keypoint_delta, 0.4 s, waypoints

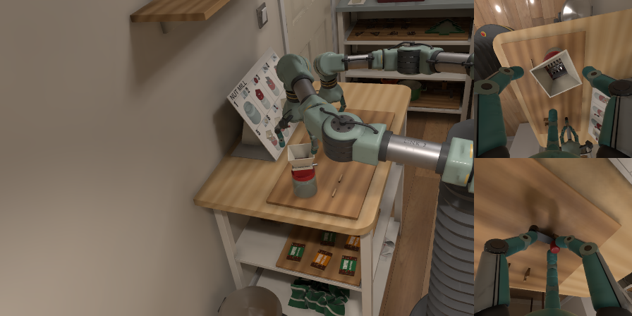R 205 935 1479, 6 99 11, 44 -13 89, 28, tips 0 -37 146, 13 6 147, -13 6 147. L 58 770 1106, 0 100 0, -100 0 6, 103, tips 0 60 147, 52 -30 146, -52 -30 146. Base. Camera 986, -11 58 81, 98 18 0

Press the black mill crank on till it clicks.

R500488500507498514493502486t500500500i490498497m510498497 L500500500504500500495500500i500500500m500500500 B500500500
